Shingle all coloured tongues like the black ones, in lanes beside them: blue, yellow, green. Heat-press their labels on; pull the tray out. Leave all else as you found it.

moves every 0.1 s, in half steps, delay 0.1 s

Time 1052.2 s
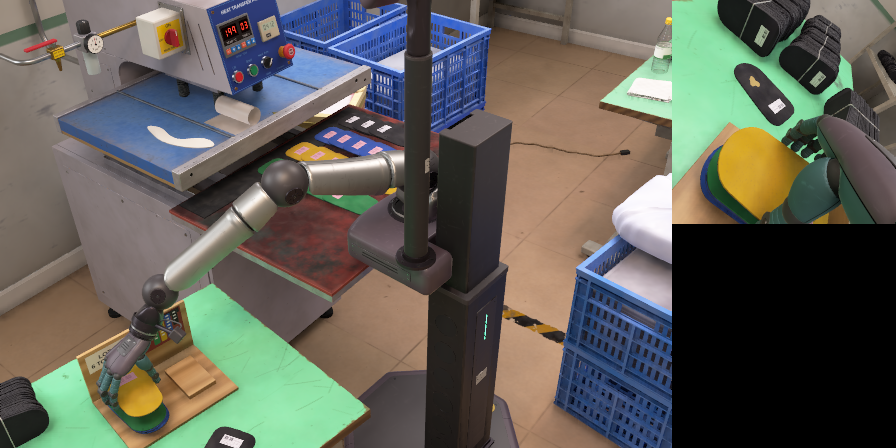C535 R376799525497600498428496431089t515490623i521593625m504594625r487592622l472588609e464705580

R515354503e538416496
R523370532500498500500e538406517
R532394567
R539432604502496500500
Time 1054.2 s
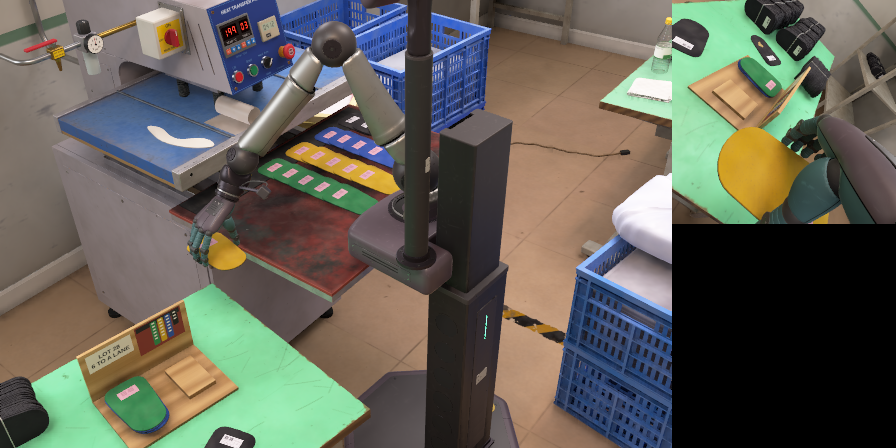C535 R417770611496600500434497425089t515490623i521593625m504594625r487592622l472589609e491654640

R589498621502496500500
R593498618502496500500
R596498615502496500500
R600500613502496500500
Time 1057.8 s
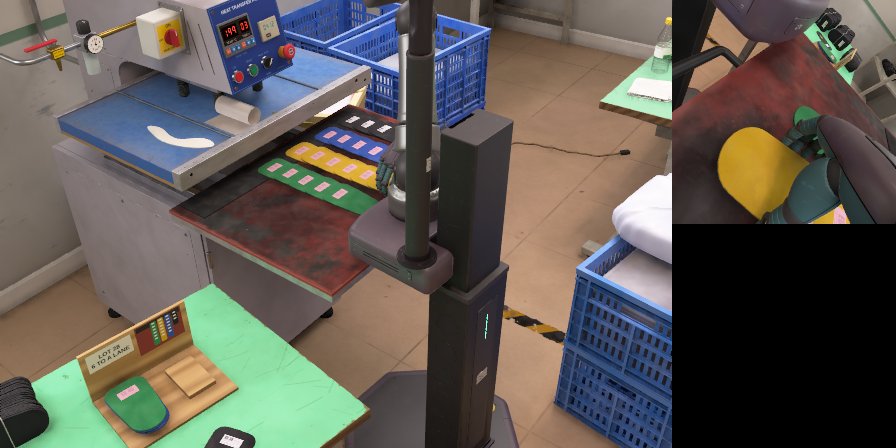C535 R529782694494600503443499418089t515490623i521593625m504594625r487592622l472589609e538655674

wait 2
Rt500502501i500499500m500499500
R500498500t501500500i500499500m500499500
Rt500498499i500502500m500502500r500502500l500502500e510498500
Rt500497499i500505500m500505500r500505500
Rt500493497i500515498m500514499r500513500l500511496
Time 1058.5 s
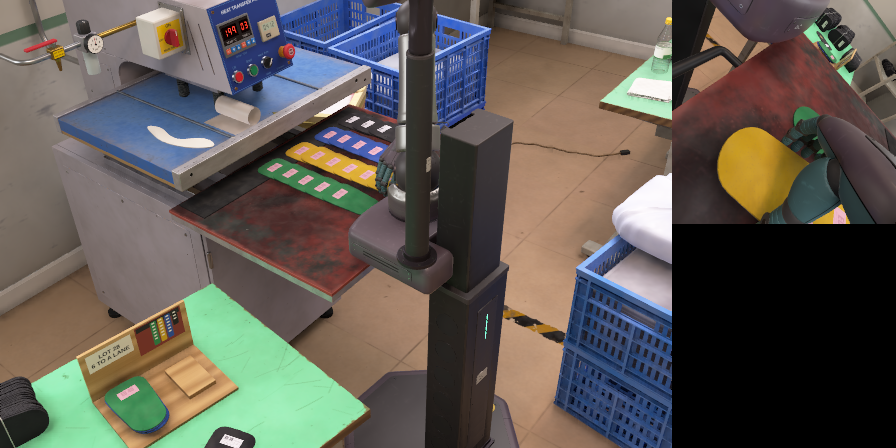C535 R528782694494600503443499418092t515488623i521595625m504595625r487593622l472590609e538655674

Rt500490495i500516496m500517497r500516497l500517491
Rt500496498i500511496m500512497r500514497
Rt500500499i500503498
Ri500503498
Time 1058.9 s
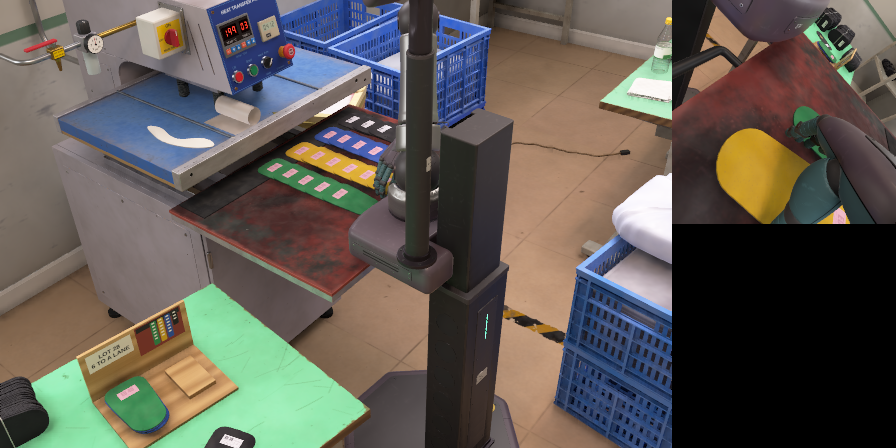C535 R528782694494600503443499418096t515480619i521608623m504611622r487611619l473604603e539654674

hold
R502494498
R503484495e507492484
R499464494e508482468
R488442492
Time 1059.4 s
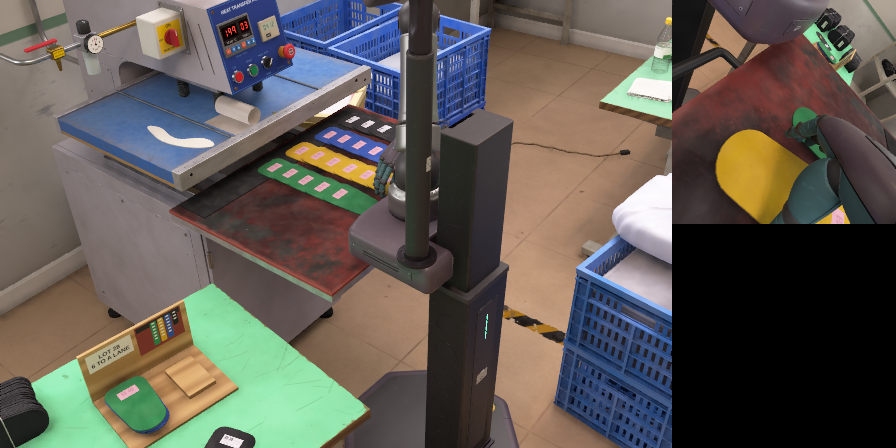C535 R528780693494600503443499418096t515482620i521607623m504612622r487612619l473604602e539654673

R460436492
R419450492
R384472491500502500500
R362488485
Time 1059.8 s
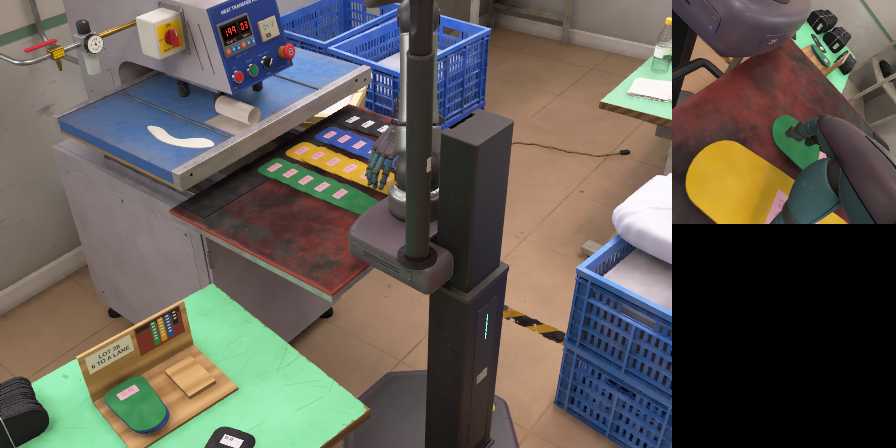C535 R521772693494600503443499418096t515482620i521607623m504612622r487612619l473605602e538650665

R358496473498504500500
R360500461
R365502445500504500500
R369502434500504500500
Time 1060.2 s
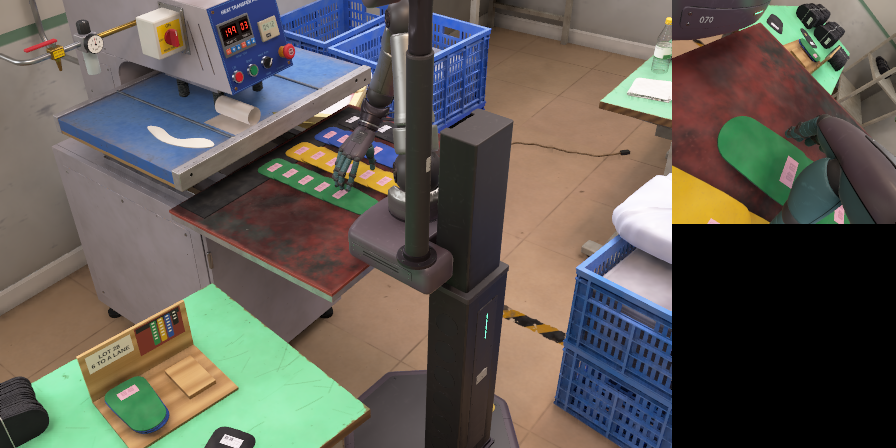C535 R498771689494600502442499419096t515482620i521607623m504612622r487612619l473605602e532649664

R375500425500504500500
R380500418500504500500
R384500411500504500500
R389500404498504500500
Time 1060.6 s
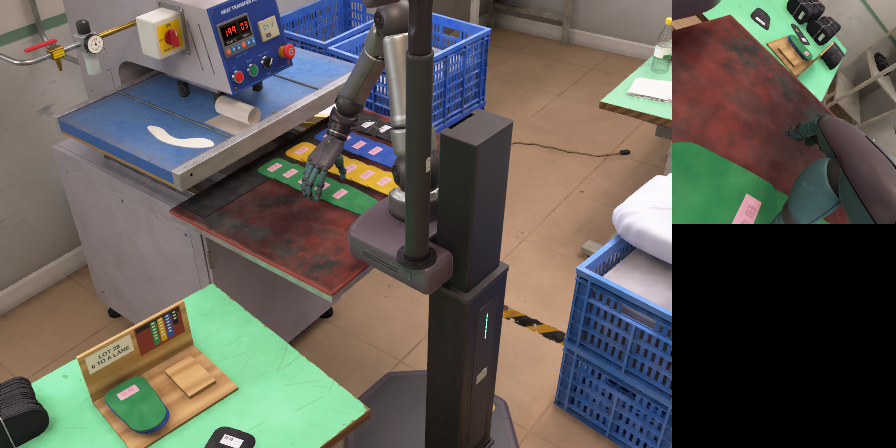C535 R478771677495600503440499420096t515482620i521608623m504612622r487612619l473605602e526648661

R394500399498504500500
R399500394498504500500e457500480
R403500391500504500500e455500478
R406500388e453502479
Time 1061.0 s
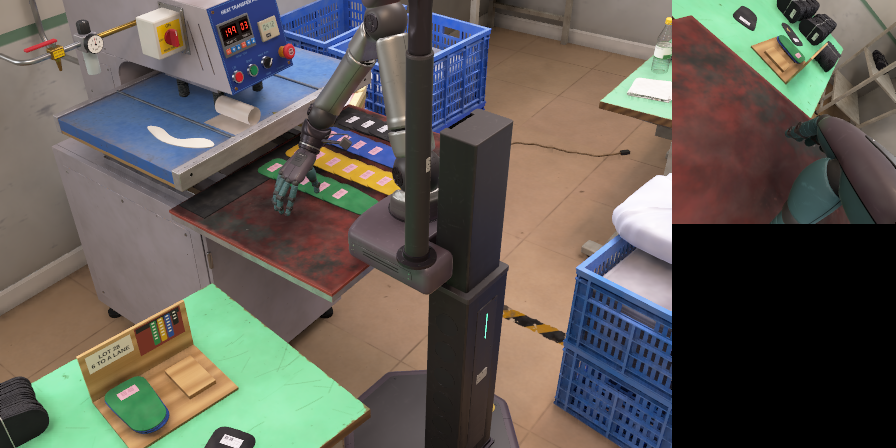C535 R460772661496600502438499421096t515482620i521608623m504612622r487612619l473605602e520648659

R410500385500504500500e453504481
R411500383e452508483
R415500382498504500500e449510482
R417500380e447512478
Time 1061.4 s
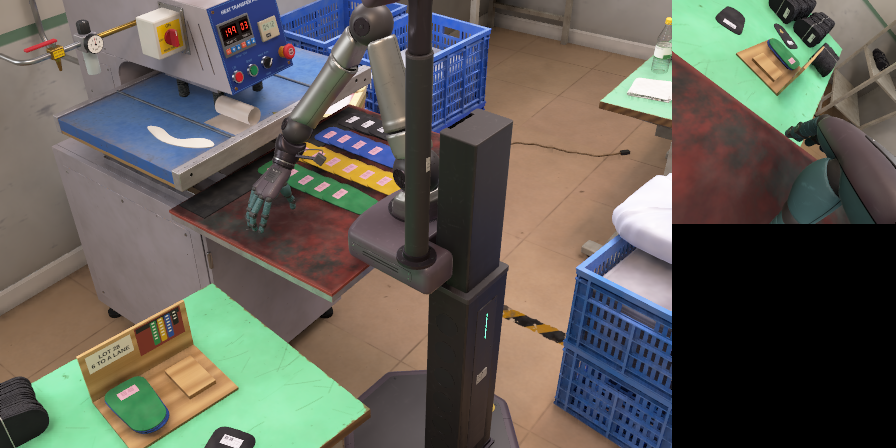C535 R445772643497600502437500423096t515482620i521608623m504612622r487612619l473605602e512649655

R420500377498504502500e444512473
R422500377500504502500e441514469
R426498374500504500500e439516461
R426498374500504500500e438518453
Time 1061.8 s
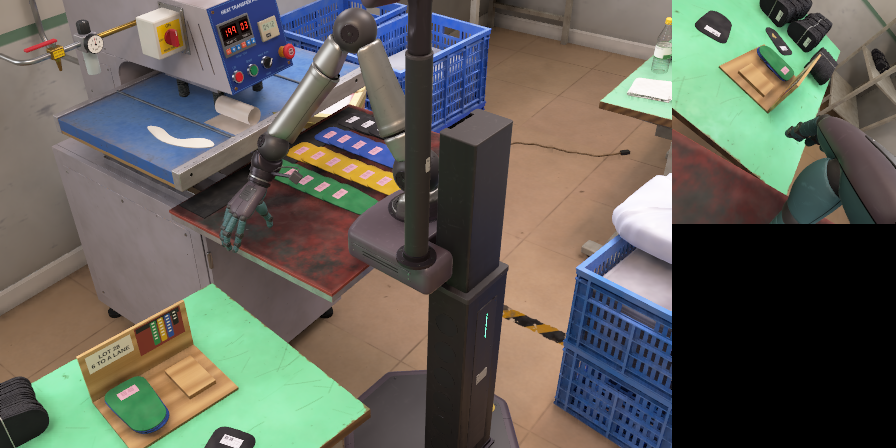C535 R431772624497600502435500424096t515482620i521608623m504612622r487612619l473605602e503651651

R428498372498504500500e436518445
R429498371498504500500e438520435
R433500371498504500500e440520426
R435500370e444522415
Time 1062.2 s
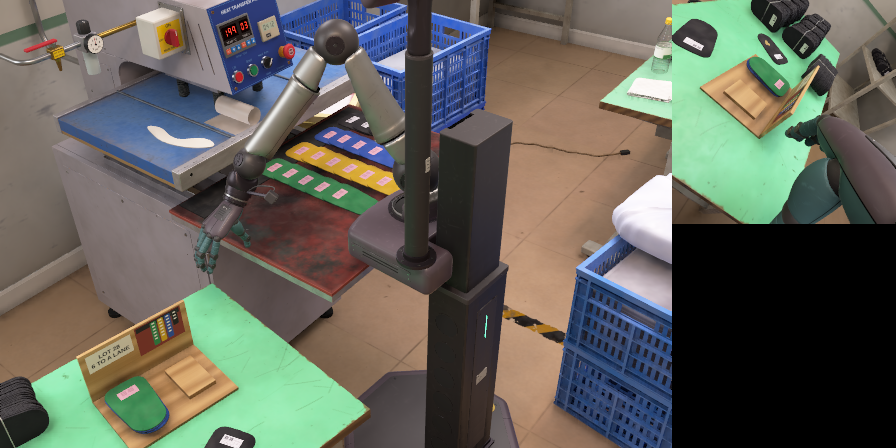C535 R419772603498600502433500426096t515482620i521608623m504612622r487612619l473605601e492653642

R435500370498504500500
R435498370
R437498368500504500500
R439498367500504500500
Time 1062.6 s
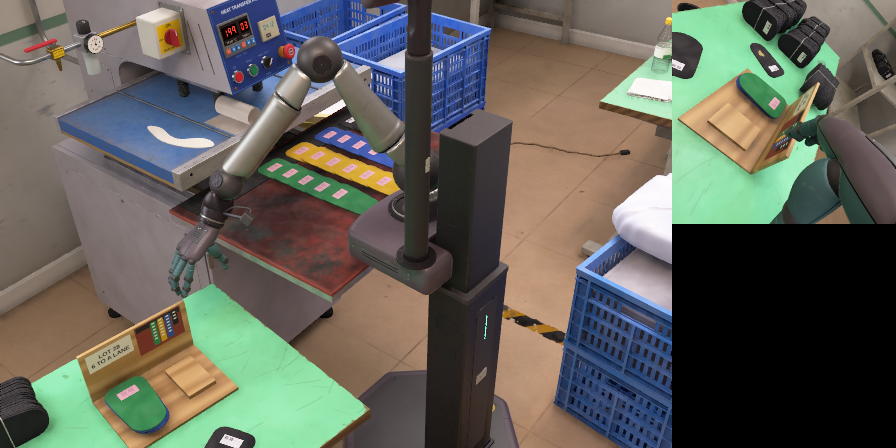C535 R408773583499600501432500427096t515482620i521608623m504612622r487612619l473606601e484657628

R440498365l500503498
R443498367498504502500
R445500366498504502500l499504497
R445502366498504500500e484560381
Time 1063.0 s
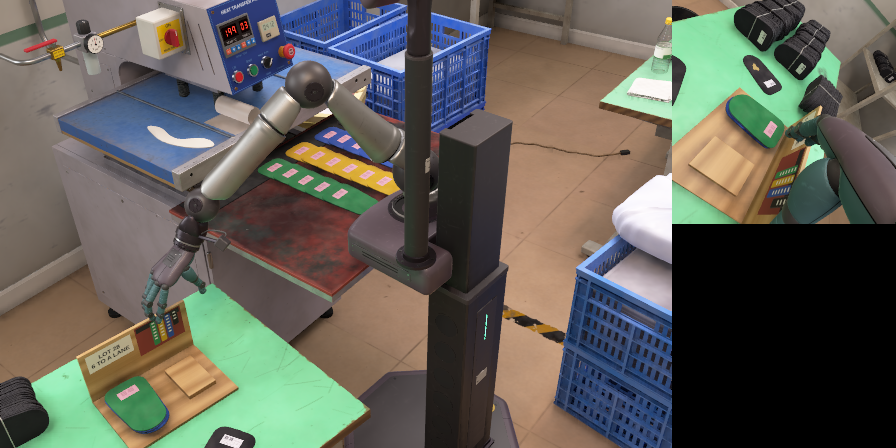C535 R397773561499600501430500428096t515482620i521608623m504612622r487612619l473608600e478663611

R446516370500504500500e481572383
R450540382500504500500e473588395
R459570406e466594421
R472596440498504500500
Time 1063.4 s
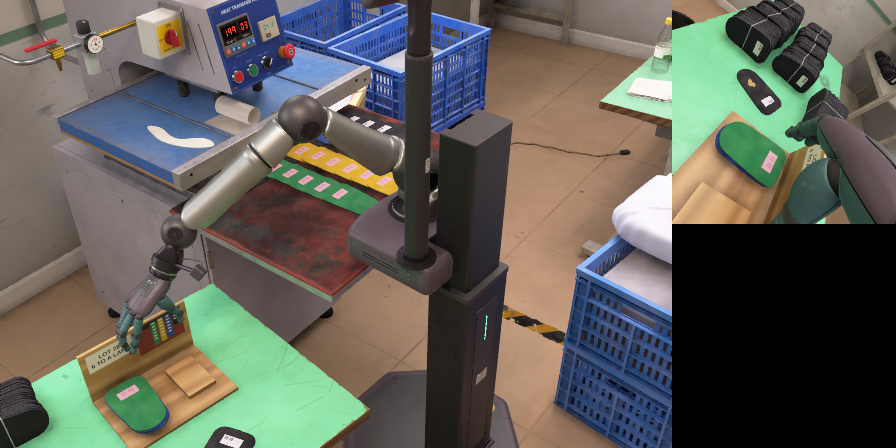C535 R388777541500600501429500430096t515482620i521608623m504612622r487612619l472607600e475674592

R484602473
R492590491498504500500
R496562501
R500534502
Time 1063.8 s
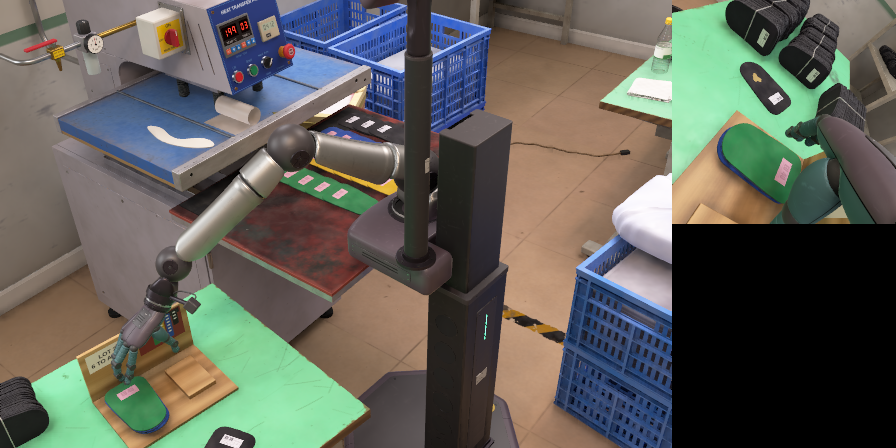C535 R385792535500600500428500431096t515482620i521608623m504612622r487612619l472607600e468687586

R502514502
hold
Ri500503498
Ri500503498
Ri500503498
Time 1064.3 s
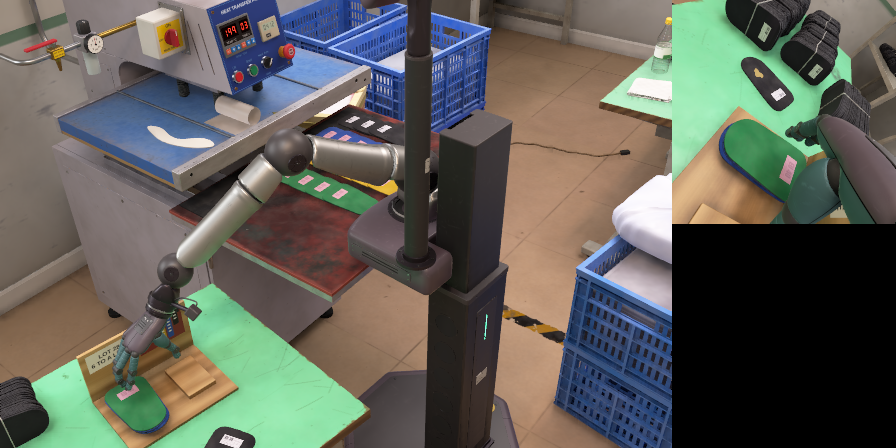C535 R385795536500600500427500431096t515482620i521607623m504612622r487612619l472607600e467690587

hold
hold
R505496503i500504497
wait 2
R502498502
Rl500502499
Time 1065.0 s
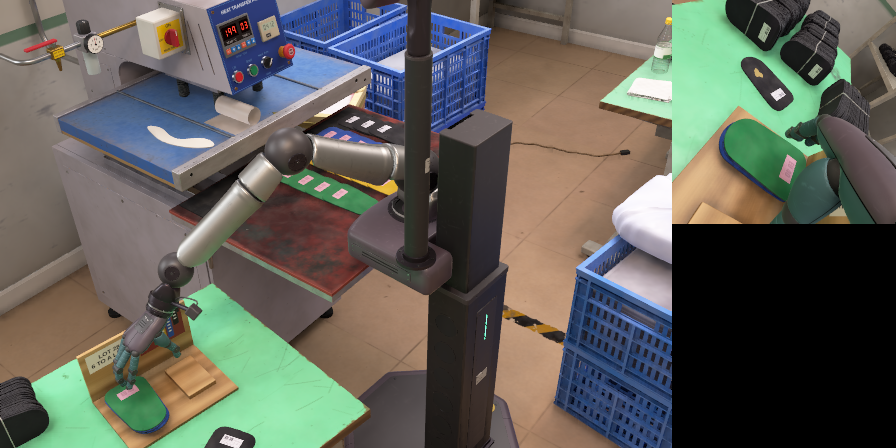C535 R385795536500600500427500431096t515482620i520607624m504612622r487612619l472608600e467689587

hold
R502500500l500502498
R494508491l500501499
R481522477498500502500
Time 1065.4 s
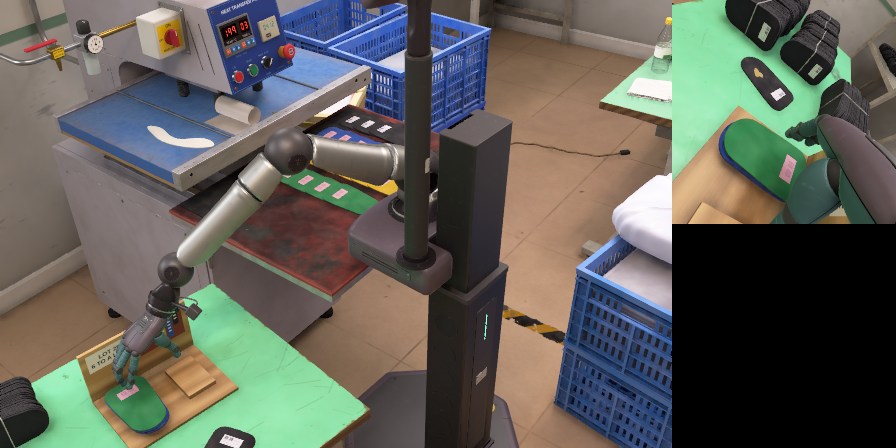C535 R385795536500600500427500431096t515482620i520607624m504612622r487612619l472609599e467689587

R465540458498498502500
R455558446498498502500
R457568447498498502500
R469570459496498503500
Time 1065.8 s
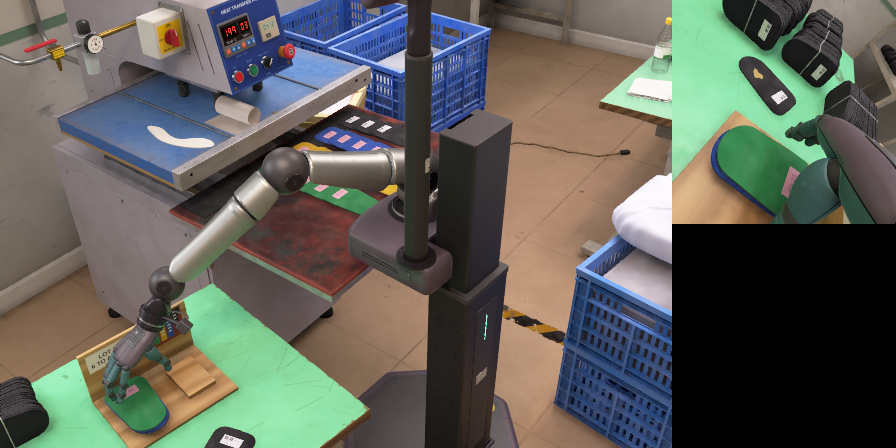C535 R379802529499600499428499431096t515482620i520607624m504612622r487612619l472610598e464699583

R483558477
R494540491497498505500
hold
R502508502
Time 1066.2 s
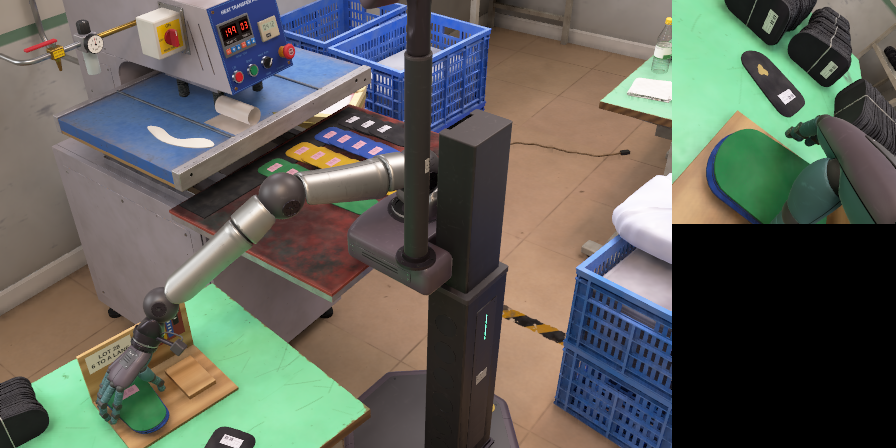C535 R375811525498600498429497430096t515482620i520607624m504612622r487612619l472610598e462712581

hold
hold
hold
Rt500503502i501494501m500495503r500493503l500494504
R502498500t500510505i501487502m500489503r500487503l500490507
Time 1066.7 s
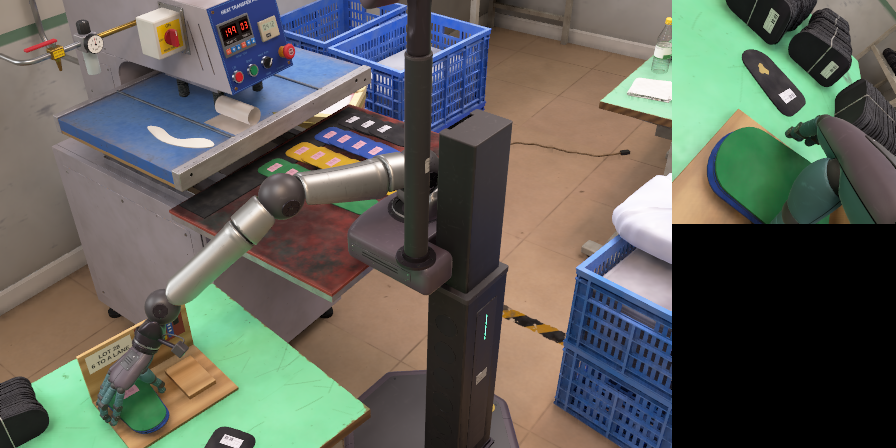C535 R375812525497600498429497430096t515482620i520607624m504612622r487612619l472610598e461713581

Rt500511504i500487501m500488502r500487502
Rt500510503i500491499m500489501r500487500l500493504
Rt500501500i500499499m500487500r500488500l500495503
Rt500495498i500504500m500487500r500488500l500494503
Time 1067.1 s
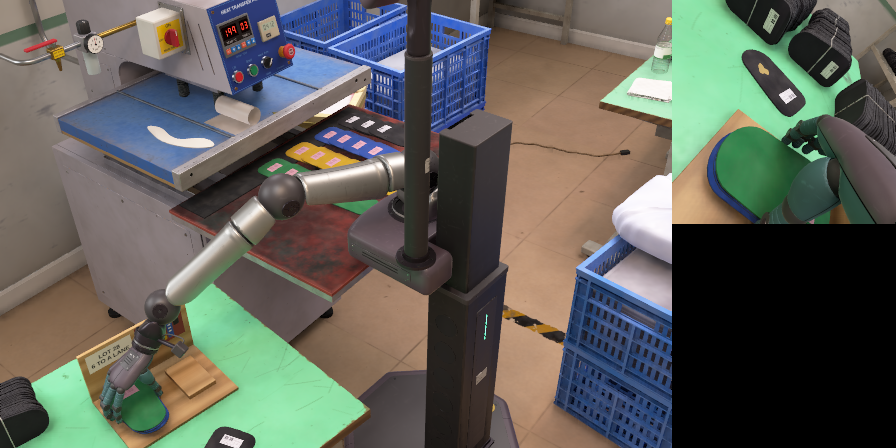C535 R375812525497600498429496430091t515490623i521595625m504599625r487597622l472600605e461713581

Rm500488500r500501500l501492503
Rt499503501i500495500m500502500r501500500
Rt499507502r500499500
Rm500505500r500499500
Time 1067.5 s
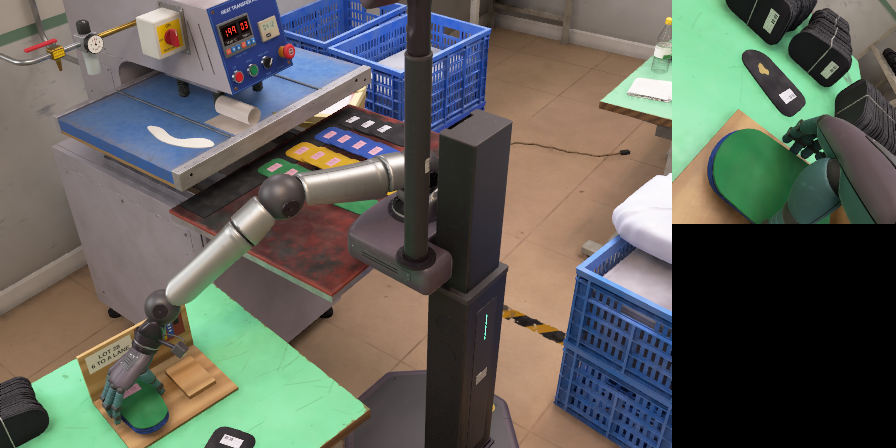C535 R375812525497600498429496430094t516484621i521597625m504589625r487593622l473591608e461713581

R502496502t500505502i500497500m501500500l500499501
R502490502m500499500
R504478501t500507502i500493500m500495500l500498501
R506454499t500509503l500495500
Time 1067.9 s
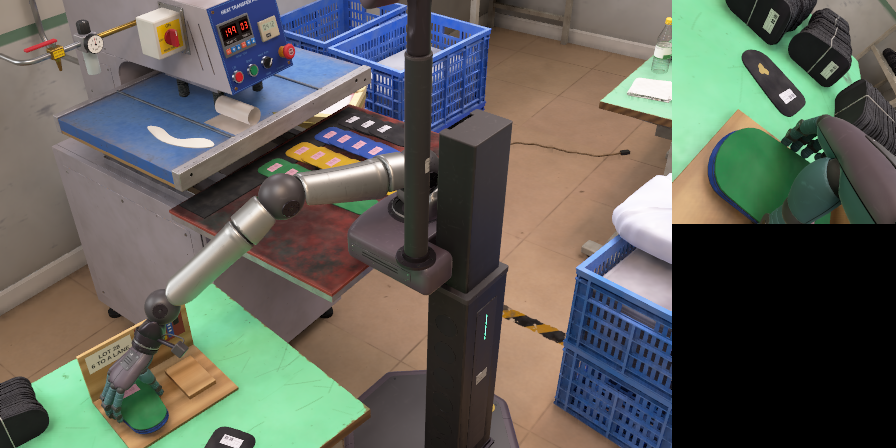C535 R375812525497600498429496430090t515487623i521592625m504593625r487592621l473590609e461713581

R505426497t500508502
R507396495e523434491
R509372494e531422490
R511356494e537414493
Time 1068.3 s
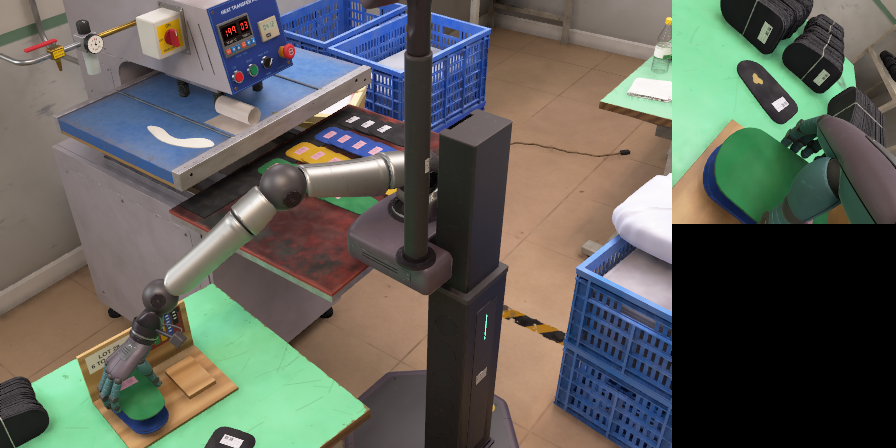C535 R376802525497600498429496430089t515487623i521590625m504591625r487592622l473585609e463706581

R516354501500498500500e538412498
R528366527
R544390557502496500500
R559426590
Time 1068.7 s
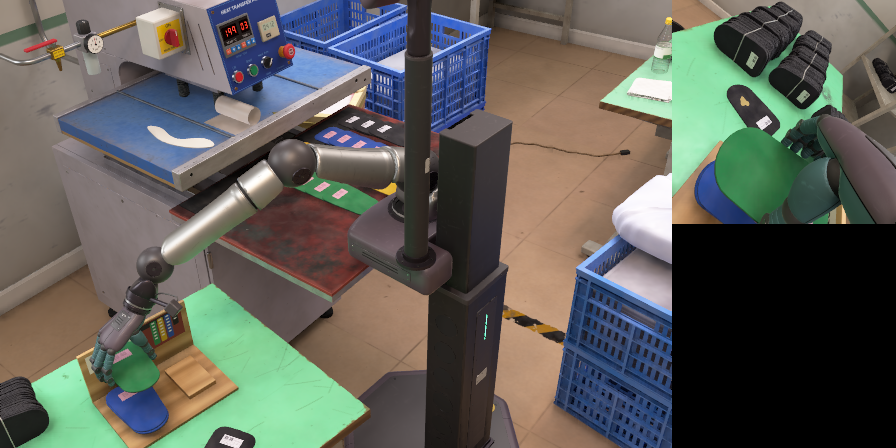C535 R378780525497600498429496430089t515487623i521590625m504591625r487592622l473585609e469690581

R571458610502496500500
R576484624502496500500
R578494627502494500500
R581498629e525430605
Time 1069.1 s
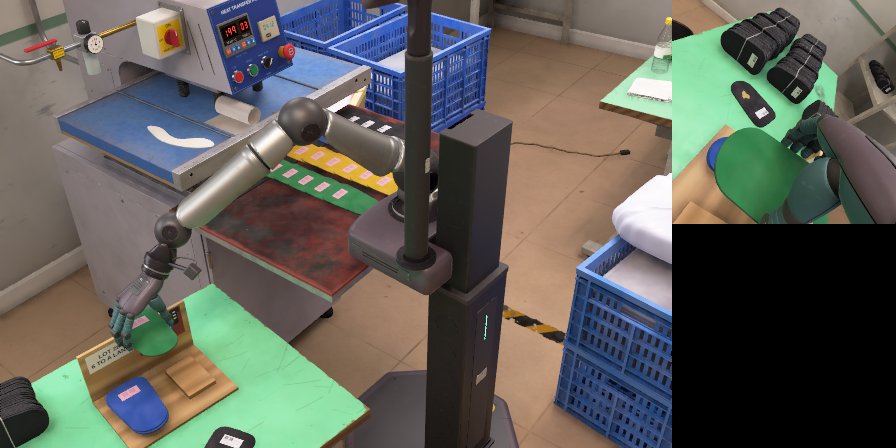C535 R388770541497600498430496428089t515487623i521590625m504591625r487592622l473585609e475672593

R581498629502494500500e527438607
R582498626e531446606
R582498626502496500500e534452609
R584500626502496500500e538458609
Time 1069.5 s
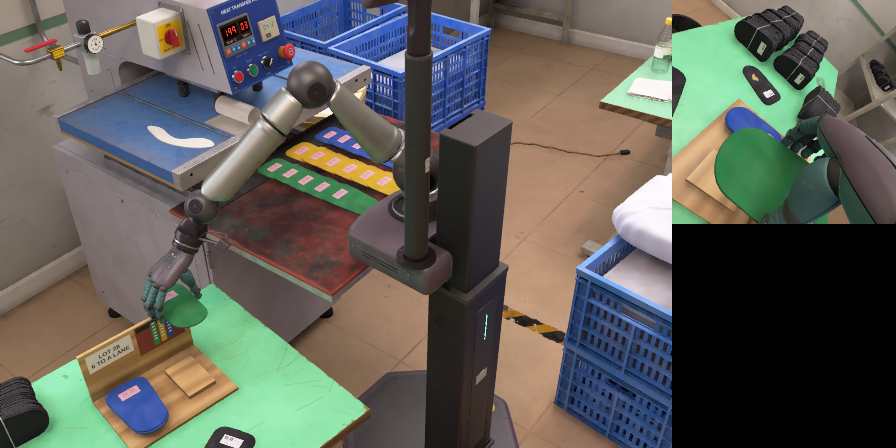C535 R400770561496600499432497426089t515487623i521590625m504591625r487592622l473585609e480661611

R584500626502496500500e544464608
R586500624502494502500e549468602
R586500624
R588498623
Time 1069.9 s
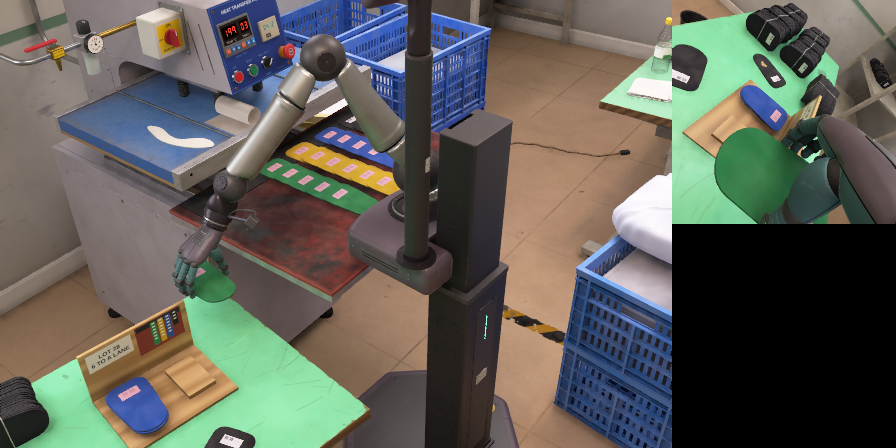C535 R413770581496600500434497425089t515487623i521590625m504591625r487592622l473585609e486655629

R590498623502496500500
R591500620502496500500
R591500619502494500500e574478555
R593500618e575478540
